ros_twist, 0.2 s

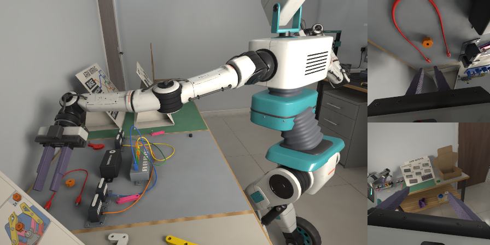R 334 -352 302, 55 76 -33, 67 -65 -37, 128. L 189 896 54, -54 54 -65, -71 -71 0, 35. Base. Camera -445 927 419, 73 -58 -36, -63 -78 -4

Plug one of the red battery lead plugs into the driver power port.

right_twist: {linear: {x: 0.000, y: 0.000, z: 0.000}, angular: {x: 0.00, y: 0.00, z: 0.00}}
right_gripper: {position: 0.128}
left_twist: {linear: {x: -0.023, y: 0.017, z: -0.080}, angular: {x: 0.01, y: 0.01, z: 0.01}}
left_gripper: {position: 0.020}
cmd_vel: {linear: {x: 0.000, y: 0.000}, angular: {z: 0.00}}
